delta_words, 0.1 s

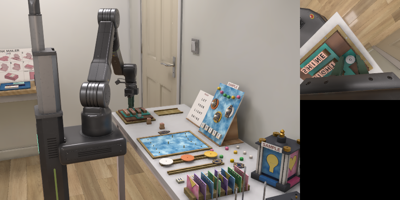R -118 610 1944, 0 100 0, 24 0 97, 32. Base. Camera 653, 0 28 96, 100 1 0

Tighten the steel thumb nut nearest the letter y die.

R up 12 near 1 B500500500
